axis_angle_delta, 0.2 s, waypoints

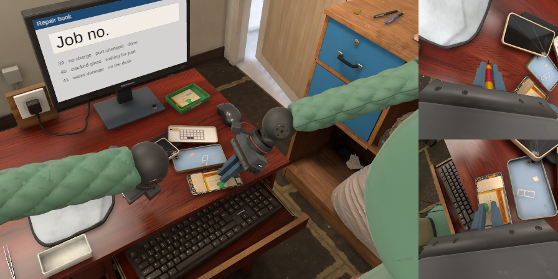R 608 -192 31, 16 65 -74, 97 -25 0, 13. L 648 34 64, 40 -2 -91, 22 -97 12, 13. Base. Camera 95 211 824, 58 -40 -71, -53 -85 4

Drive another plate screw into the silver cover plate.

right position: 0.0 0.0 0.0
left position: 1.1 -1.4 0.8; rotation: -0.13 0.77 0.63 23.2; gripper: 0.0
base: 0.0 0.0 0.0
